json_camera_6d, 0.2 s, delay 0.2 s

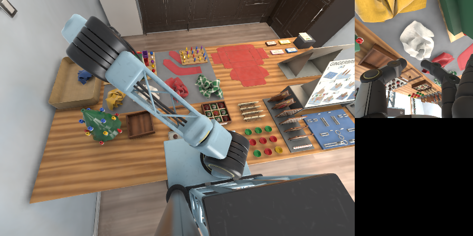R -369 -289 842, 33 46 82, 47 -84 28, 31, tips 0 -28 176, 30 122 160, 0 26 178, -30 124 157. Base. Camera 1655, 0 -43 -90
{"arm": {"position": [-0.369, -0.289, 0.842], "rotation": [-0.819, -0.295, 0.493, 0.469, -0.839, 0.277], "gripper": 0.031, "thumb": [0.000, -0.028, 0.176], "index": [0.030, 0.122, 0.160], "middle": [0.000, 0.026, 0.178], "ring": [-0.030, 0.124, 0.157]}, "base": [0.000, 0.000, 0.000]}

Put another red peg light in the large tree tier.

{"arm": {"position": [-0.282, -0.365, 0.873], "rotation": [-0.894, -0.082, 0.440, 0.237, -0.921, 0.310], "gripper": 0.032, "thumb": [0.000, -0.029, 0.176], "index": [0.030, 0.126, 0.156], "middle": [0.000, 0.027, 0.178], "ring": [-0.030, 0.124, 0.157]}, "base": [0.000, 0.000, 0.000]}
